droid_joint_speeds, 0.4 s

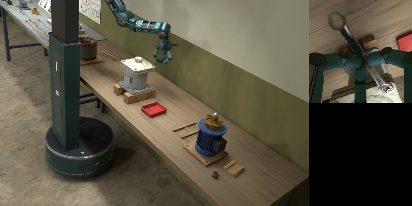R joints 64 37 61 39 -102 87, 350 -415 225, -2 -3 -100, -82 -57 3, 8, tips 0 -8 137, 18 10 137, -7 4 137. Torso joints 834. Base. Camera -893 -1737 986, 59 63 -51, 78 -62 13

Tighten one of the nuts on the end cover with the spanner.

[-0.05, 0.01, -0.03, 0.00, 0.04, 0.03, 1.00, 0.000, 0.000, 0.000, 0.000, 0.000, 0.000, 0.000, 0.000, 0.000, 0.000, 0.000, 0.000, 0.000]
